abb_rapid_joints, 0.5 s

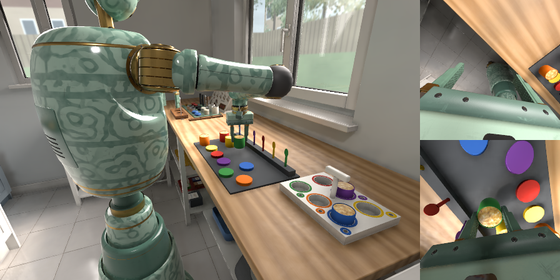R joints 85 41 -97 99 108 -93 42, 470 -191 79, 0 1 -100, -72 70 0, 49. L joints 77 52 -66 104 126 -126 93, 470 279 187, 0 0 -100, 0 -100 0, 110. Torso joints 372. Base. Camera -270 -686 419, 69 63 -36, 66 -75 -4
T_ROB_R: MoveAbsJ [85.0,40.6,-96.6,99.3,107.6,-93.0,42.1], vmax, fine, tool0;
T_ROB_R: g_MoveTo 49.3;
T_ROB_L: MoveAbsJ [76.9,52.1,-66.4,103.7,125.6,-126.1,93.0], vmax, fine, tool0;
T_ROB_L: g_MoveTo 110.0;
Set_torso [371.6];
Set_base [0.0,0.0,0.0];

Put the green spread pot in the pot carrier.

T_ROB_R: MoveAbsJ [84.3,60.4,-95.3,110.4,107.1,-92.6,32.5], vmax, fine, tool0;
T_ROB_R: g_MoveTo 46.8;
